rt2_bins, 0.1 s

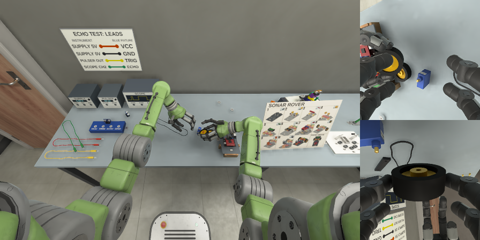R 559 -134 926, 23 81 -54, -94 33 9, 51, tips 19 -34 146, 18 33 147, -18 45 147, -18 -45 147. L 566 -37 958, -19 -49 -85, 23 82 -52, 58, tips 18 36 146, 18 -37 146, -18 -37 147, -18 37 147. Base. Head 0 52. Camera 110 -1 1599, 62 0 -79, 0 -100 0

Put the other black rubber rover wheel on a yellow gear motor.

0 130 115 131 124 151 107 181 128 128 128 128 128 128 128 128 128 128 128 128 128 128 128 128 128 128 138 128 128 128 128 128 128 128 128 128 128 128 128 128 128 128 128 128
